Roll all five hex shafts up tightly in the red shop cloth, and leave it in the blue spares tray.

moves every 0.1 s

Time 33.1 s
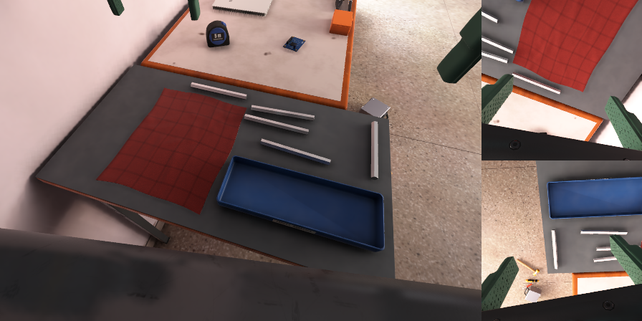C559 R558529290500600501401500510110e622500256 L466541342500600501401500510110e407501295 E507559

hold
B499498503
B497493511
B494485522
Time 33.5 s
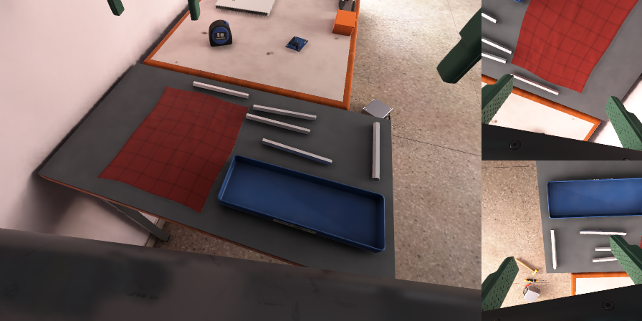C559 R558529290500600501401500510110e623500255 L467542342501600501401501510110e407501296 E507559

B492478532
B490472540
B488468545
B487466548
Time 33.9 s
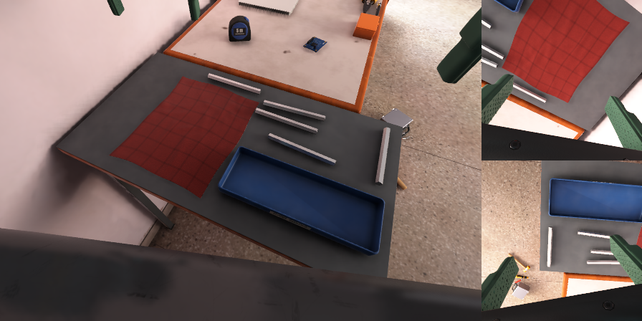C559 R558529290500600501401500510110e622500254 L466541342501600501401500510110e407501298 E507559

B488466548
B489468546
B490472541
B491477534
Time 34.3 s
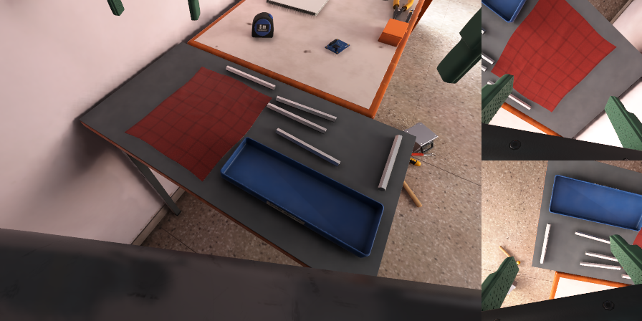C559 R558529290500600501401500510110e621500255 L466541342500600501401500510110e406501297 E507559

B493484525
B496491514
hold
hold
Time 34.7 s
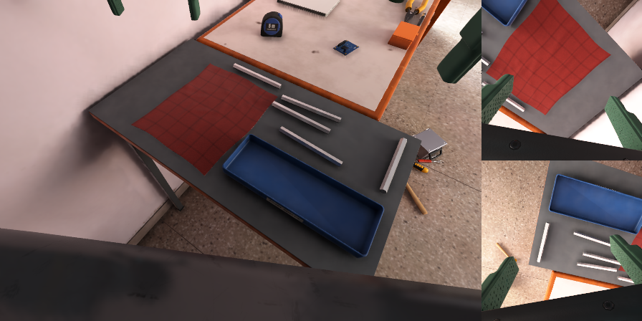C559 R558529290500600501401500510110e622500256 L466541342500600501401500510110e407501295 E507559

hold
hold
hold
hold
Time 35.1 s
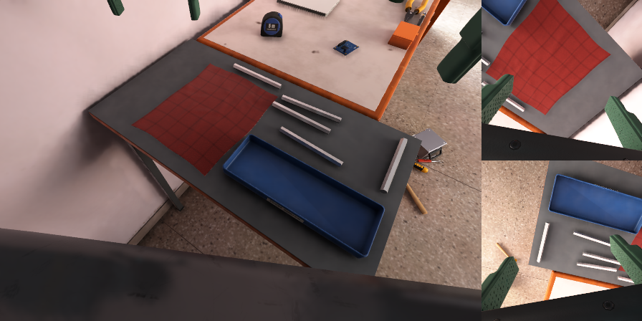C559 R558529290500600501401500510110e622500256 L466541342500600501401500510110e407501295 E507559

hold
E500499
E502488
E504471
E506461
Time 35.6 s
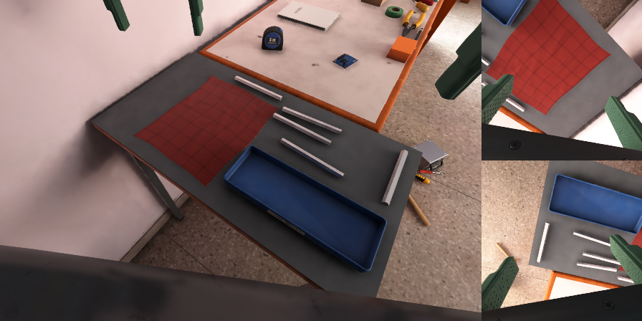C555 R558530289500600501401500511110e623501253 L468543341500600501401500511110e407502295 E507555

E505467
hold
hold
hold
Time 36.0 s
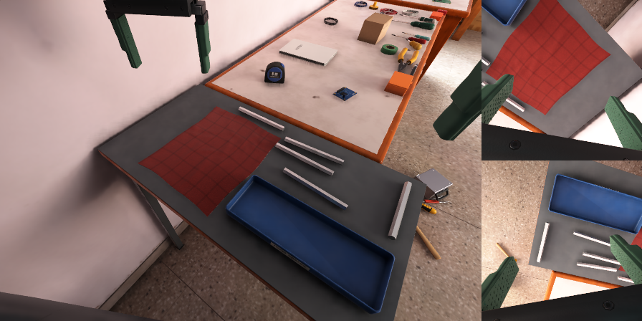C550 R559531286500600501401500513110e623502250 L469544340500600501401500513110e408504295 E508550

hold
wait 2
R499505503500507501500 L495505500500508501495
R497511506499516502500 L490510500499516501486
R495517510498524503500 L485516500499523501500
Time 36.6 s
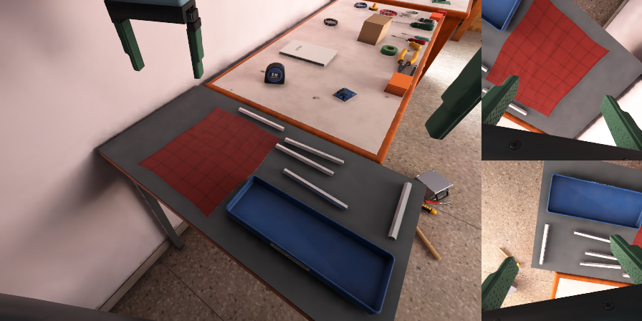C550 R558533287499600500403499523110e623503251 L467546340500600500403499524096e407505295 E508550

R493520513498530504500e501504502 L482519500499528502491
R493522515498533505500e501503501 L481520500499530502500
R493522514499534505500 L481519500499531502492
R493523514498534505500e503512505 L480519500499531502500e486510498
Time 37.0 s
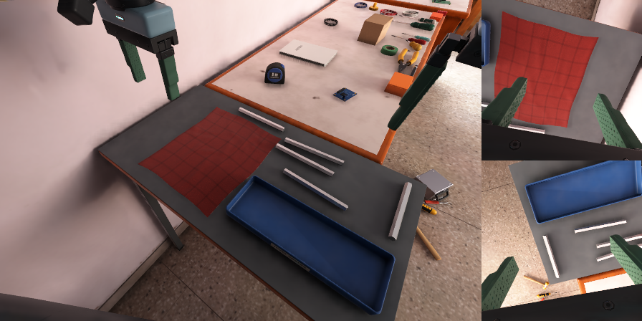C550 R556543293492600500424494565110e623505252 L459554340497600500422497563079e400511295 E508550

R493523515498535505500e503516508 L480520500499531503491e487510497
R493523515498535505500 L481520501499530503500e487511497
R493523515499534505500 L481520501499531502491e487512497
R493523515499534505500 L480520500499531502500e484511494
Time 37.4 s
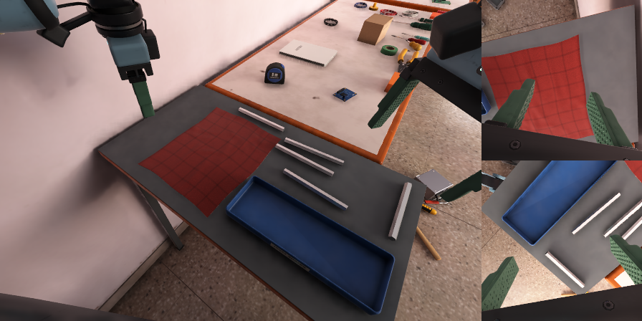C550 R553553300485599503467492594110e624510254 L451563340493600501458496591061e394516293 E508550

R494523515498535505500 L480520500499531502491e486511495
R494522515498534505500 L481520501499531502500e486510494
R494523514498534505500 L481520501499531502492
R495524513498534505500 L481520500499531503500
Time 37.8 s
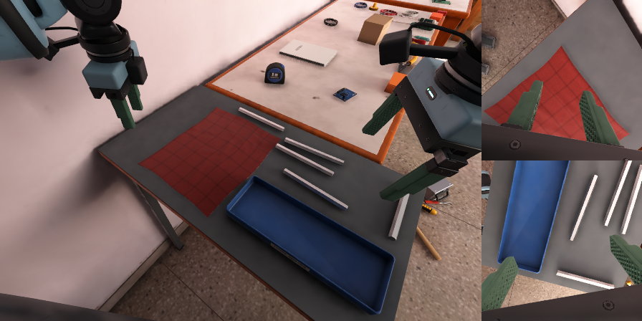C550 R550563306481598509518495598110e624512256 L442572341491599504503497600044e388520290 E508550

R495524513498534505488 L481520500499531503491
R495527513498531504500 L482519501499530502500
R495532513499526503460e496507509 L482519501499529502496
R495542513499515502460e494513513 L485515501499524502500
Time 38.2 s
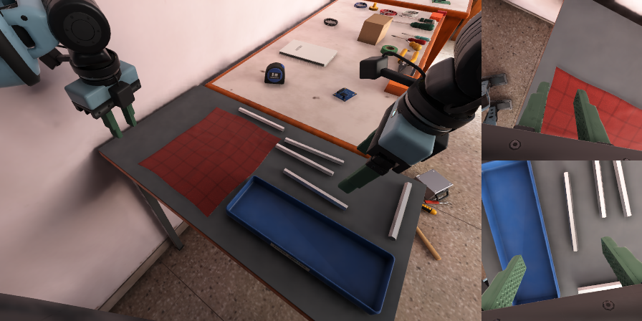C550 R548575312480597516560499580084e622516259 L434580341489599507547499588031e382526287 E508550

R495549514500505501460e492517516 L490511501500517501500
R496545511500500500460 L495505500500509500500
R498532506 L498501500
R499517502
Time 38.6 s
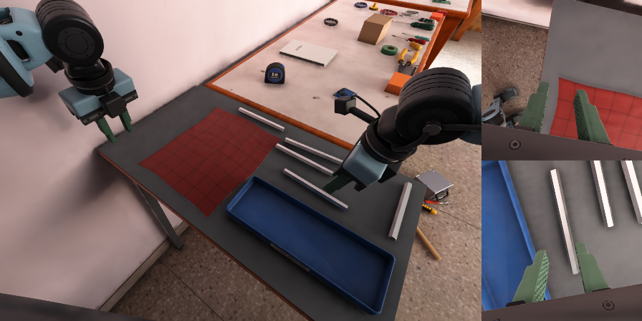C550 R546593316480597516563500578029e619523265 L431583341489599508561500580031e380527285 E508550

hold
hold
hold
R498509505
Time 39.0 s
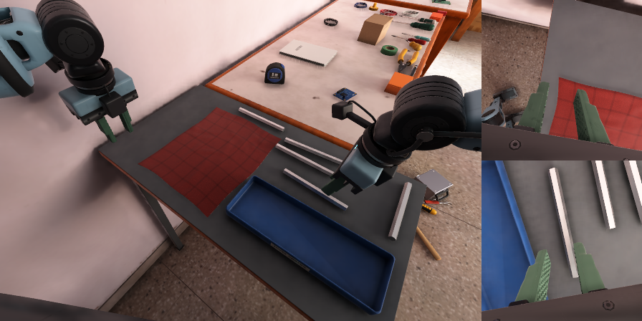C550 R546595317480597516563500578029e619523266 L432583341489599508560500580031e380527286 E508550

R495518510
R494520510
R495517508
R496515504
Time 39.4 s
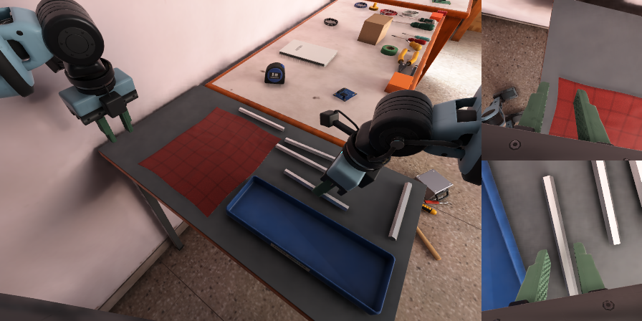C550 R544603321480597516563500578029e616527269 L432583341489599508560500580031e380527286 E508550

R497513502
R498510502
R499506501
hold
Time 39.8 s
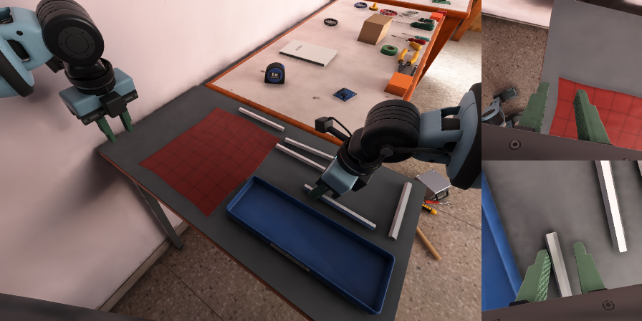C550 R543607321480597516563500578029e615530271 L432583341489599508560500580031e380527286 E508550

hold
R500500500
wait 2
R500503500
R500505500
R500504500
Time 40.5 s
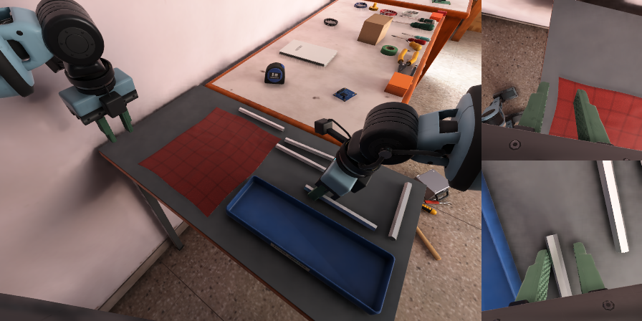C550 R543608321480597516563500578029e615530271 L432583341489599508560500580031e380527286 E508550

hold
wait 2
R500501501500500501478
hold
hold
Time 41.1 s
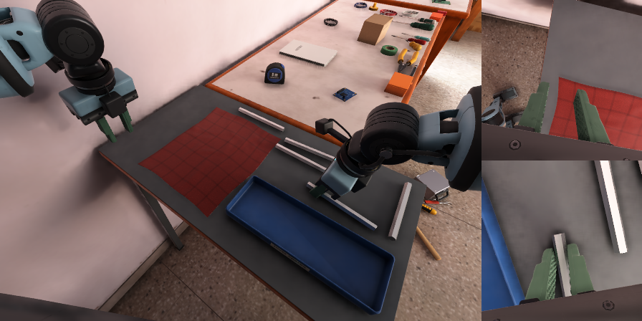C550 R543608322480597516563500578014e615531271 L432583341489599508560500580031e380527286 E508550

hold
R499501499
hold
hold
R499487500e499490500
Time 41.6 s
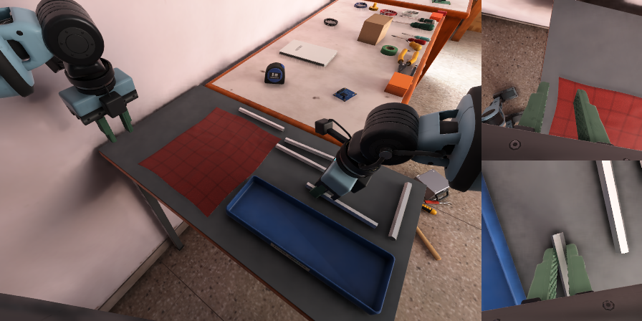C550 R543608321480597516563500578013e615531271 L432583341489599508560500580031e380527286 E508550

R495473502
R481467508
R466472514500499499500
R454482521
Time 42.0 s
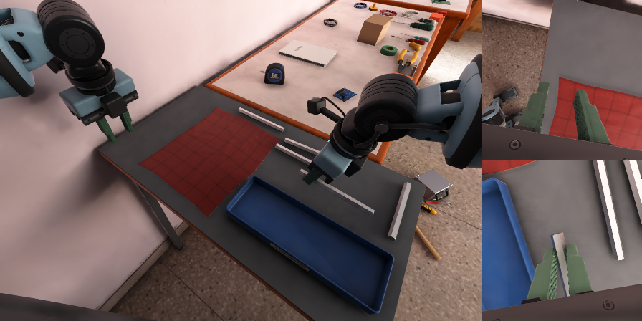C550 R535596324480597516562500578013e609525275 L432583341489599508560500580031e380527286 E508550

R447494524500499500500e451497530
R443500525
R443500525 L500500500
R443500525
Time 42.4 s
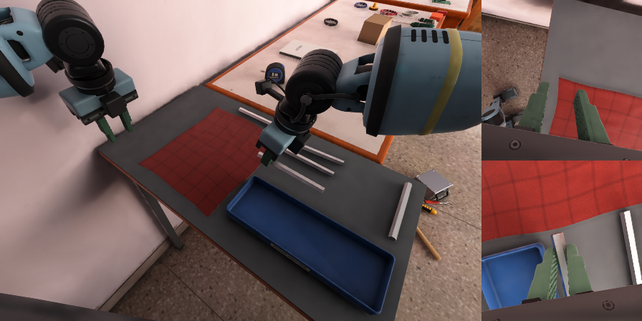C550 R511594334480597516562500579013e587525286 L432583341489599508560500580031e380527286 E508550

R443501525501499500500
R444502526
R446505525
R459514518
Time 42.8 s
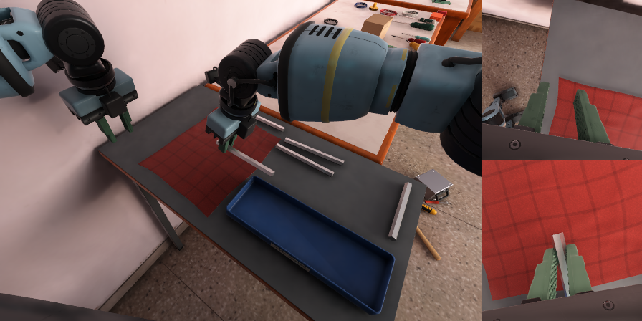C550 R487595345480597515561500579013e560531291 L432583341489599508560500580031e380527286 E508550

R474524512
R489526507
R497522503500499500500
R501515501
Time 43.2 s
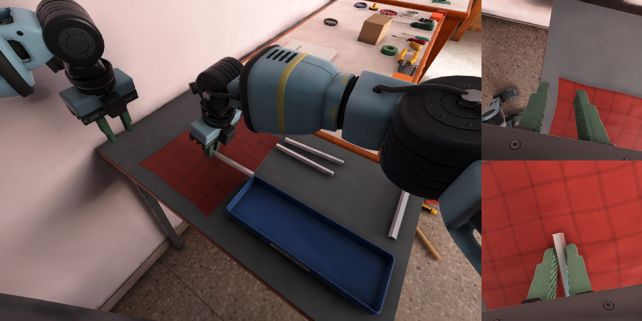C550 R480605347480597515560500580013e550538291 L432583341489599508560500580031e380527286 E508550

R501510500501500501500
hold
hold
hold
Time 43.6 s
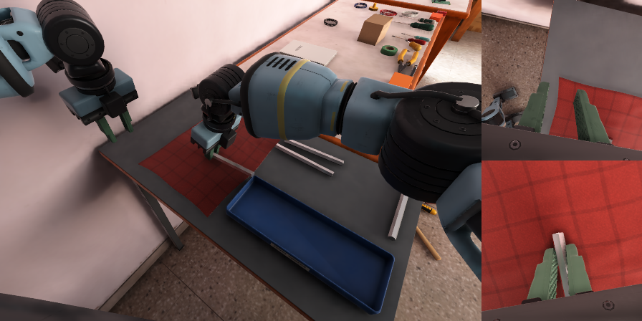C550 R480606348479596516560500580013e551539291 L432583341489599508560500580031e380527286 E508550

R501503501500500500510
R501503501500500500507
hold
hold
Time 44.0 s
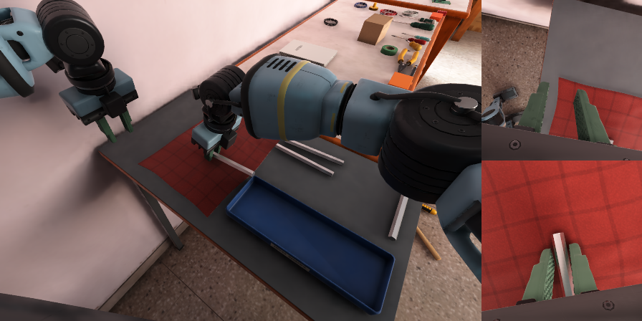C550 R480607348479596516560500580020e551540291 L432583341489599508560500580031e380527286 E508550

R500494499
R500483500
R509473499e510479501
R524469498e526475501
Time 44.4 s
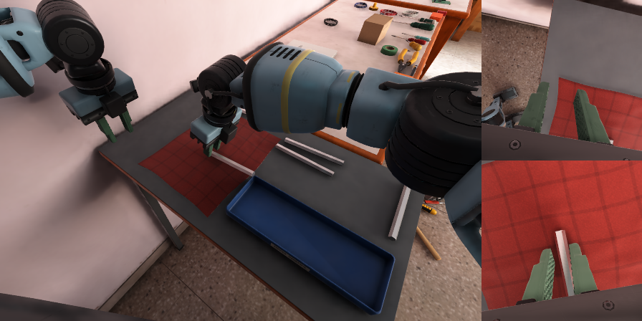C550 R481601347479596516560500580020e553535291 L432583341489599508560500580031e380527286 E508550

R540476496500499500503
R550490495
R556499494
R557503494
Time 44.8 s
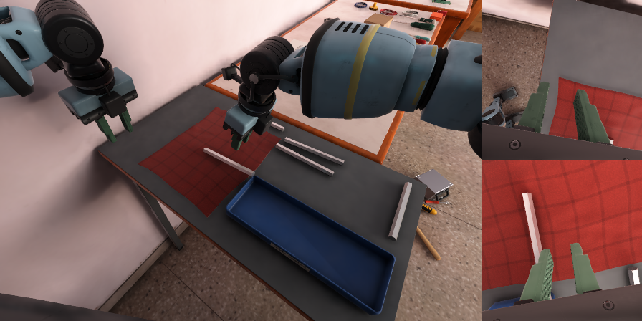C550 R501594346479596516560499580023e574529290 L432583341489599508560500580031e380527285 E508550

R557503494499500500503
R557503494
R557503494
R556502494e541499481
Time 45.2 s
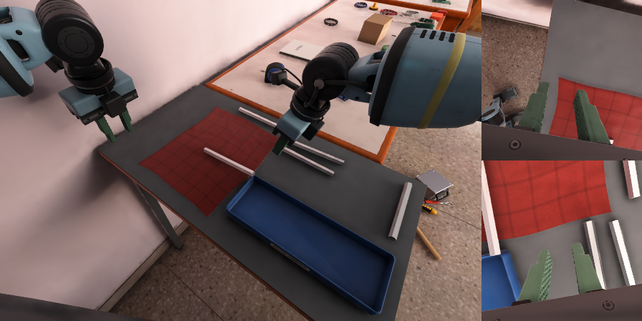C550 R526596343479596516560500580026e594529284 L432583341489599508560500580031e380527286 E508550

R549502495500499499503e534497481 Le501496500
R536501496
R522501498
R510502499
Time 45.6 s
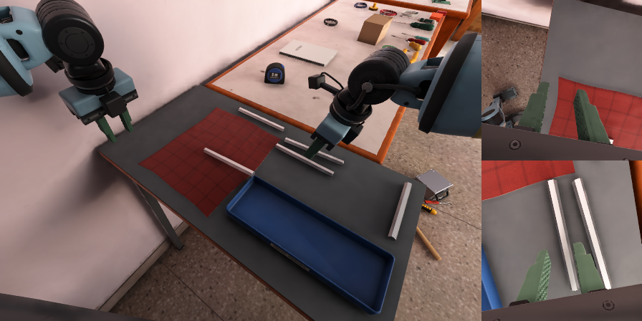C550 R542596342479597516559500581029e606529278 L432583341489599508560500580031e380526286 E508550

hold
R499500500
hold
hold
R500511499
